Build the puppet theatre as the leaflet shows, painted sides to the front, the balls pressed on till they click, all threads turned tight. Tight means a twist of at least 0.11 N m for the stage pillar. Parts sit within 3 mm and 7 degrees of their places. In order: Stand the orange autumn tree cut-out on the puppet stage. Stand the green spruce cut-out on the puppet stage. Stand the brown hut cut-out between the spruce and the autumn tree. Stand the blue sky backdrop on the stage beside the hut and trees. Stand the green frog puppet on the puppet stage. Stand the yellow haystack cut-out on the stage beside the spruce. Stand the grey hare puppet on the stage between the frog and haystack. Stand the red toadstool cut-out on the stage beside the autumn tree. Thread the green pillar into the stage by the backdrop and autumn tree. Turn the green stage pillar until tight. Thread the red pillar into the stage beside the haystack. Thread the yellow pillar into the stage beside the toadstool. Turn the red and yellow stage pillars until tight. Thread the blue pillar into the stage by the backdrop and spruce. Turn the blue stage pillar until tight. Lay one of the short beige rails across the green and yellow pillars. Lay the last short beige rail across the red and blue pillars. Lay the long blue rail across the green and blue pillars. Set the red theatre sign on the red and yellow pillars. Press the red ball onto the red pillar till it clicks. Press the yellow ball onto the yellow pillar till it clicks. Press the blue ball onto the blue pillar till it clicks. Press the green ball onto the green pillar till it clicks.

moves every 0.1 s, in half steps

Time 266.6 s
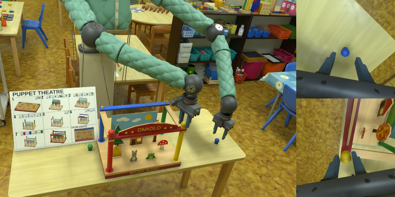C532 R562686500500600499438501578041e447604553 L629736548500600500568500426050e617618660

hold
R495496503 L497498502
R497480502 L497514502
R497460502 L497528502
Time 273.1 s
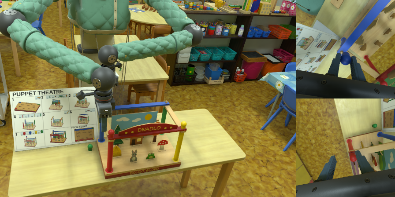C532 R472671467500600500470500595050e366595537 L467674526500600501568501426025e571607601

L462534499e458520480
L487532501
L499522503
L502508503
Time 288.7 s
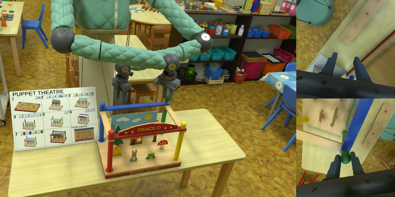C532 R546684552508599509423500563025e416610543 L484708575500600500571500430042e594625629

R497512502
R498510501
hold
hold
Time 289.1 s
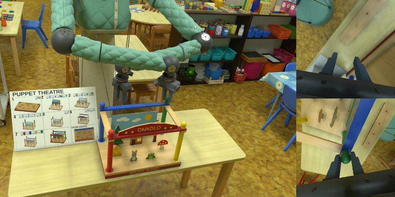C532 R546686552508599509423500563025e417612544 L484708575500600500571500430042e594625629

hold
R497498502
hold
hold
R499498503
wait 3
R497504502
R497510502
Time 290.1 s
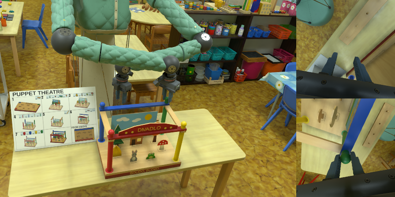C532 R546686552508599509423500563025e417612544 L484708575500600500571500430042e594625629

R497516502
R497522502
R497526502
R499526503
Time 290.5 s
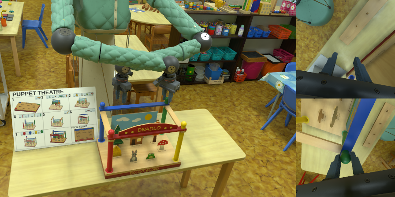C532 R546686552508599509423501563025e417612544 L484708575500600500571500430042e594625629

R498528504
Re510510506
hold
hold
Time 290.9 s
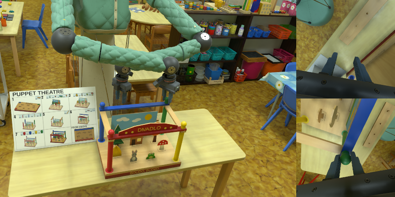C532 R546687552508599509423501563026e417612544 L484708575500600500571500430042e594626629

R498512504
R498504504
R498498504
R498496504
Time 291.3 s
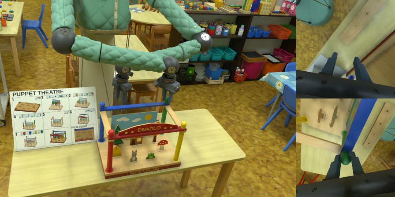C532 R546687552508599509423500563025e417612544 L484708575500600500571500430042e594626629

R498494504
hold
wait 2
R497494502500500500517
hold
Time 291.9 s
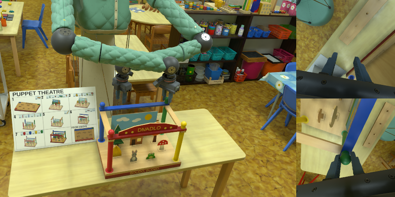C532 R546687552508599509423501563025e417611544 L484708575500600500571500430042e594625629

hold
hold
R497494502 L499496503
R498478501 L505484509
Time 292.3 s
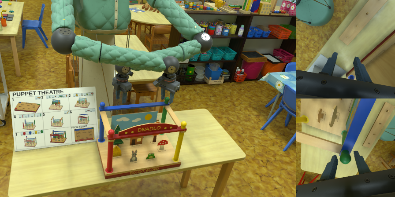C532 R546687553508599509423500563042e417611544 L484707575500600500571500430042e594625629

R498456501 L515468519500498500508
R494424501 L528446532e536468523
R486402504500500500540 L538430542500500500500e549456532
R465392504500500500540 L547416549e554448541
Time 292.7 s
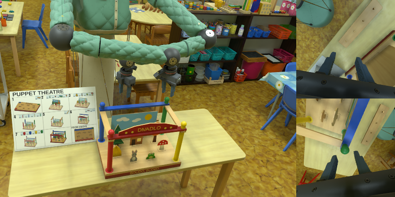C532 R545673552508599509423501564043e415605541 L490698580500600500571500430050e601619634

R441402506500500500540 L547414554e553452548
R413422506500500500540 L549410553e552448551
R398442508501500502526 L549412553e553446555
R400462507 L548412551e552444558
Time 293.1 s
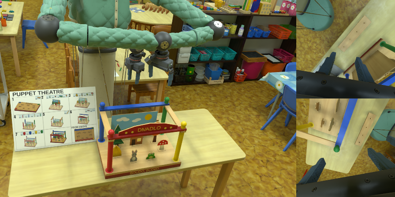C532 R530657554508599509423501564110e400597537 L501680591500600500571500430050e612609644

R415472505 L549412553500500500540
R439482506 L551414552502500499540
R459486505 L550418550502500499540
R477492504 L542426545502500499540
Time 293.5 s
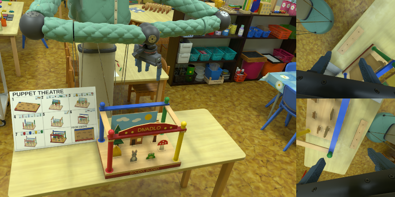C532 R517653555508599509423500564110e388594536 L511663601500600500571500430082e622598658

L534438538500500500528
L522454526
L512470516
L504482507
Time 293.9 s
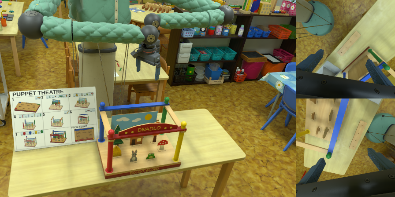C532 R516653555507599509423500564110e386594536 L517654607499600500571500430110e627592667

hold
L497498502
hold
hold
